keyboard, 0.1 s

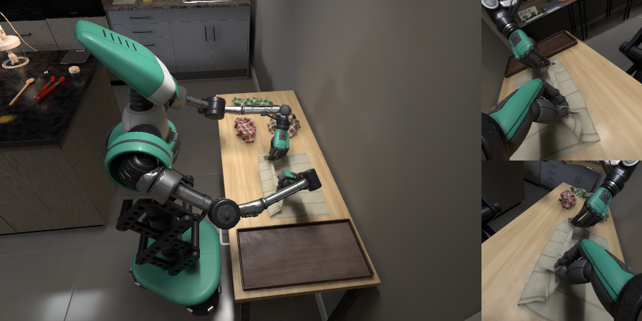R 165 935 765, -30 95 -3, -10 0 100, 0, tips 14 40 125, 22 51 126, 4 51 126, -13 47 122, -28 49 109. L 140 935 971, -30 95 -3, -9 1 100, 0, tips 15 -41 125, 22 -54 126, 4 -52 127, -13 -47 122, -28 -49 109. Base. Camera 1863, 0 70 71, 100 0 0

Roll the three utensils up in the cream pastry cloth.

R> d4 f7 j1 L> d3 f7 w1 j1
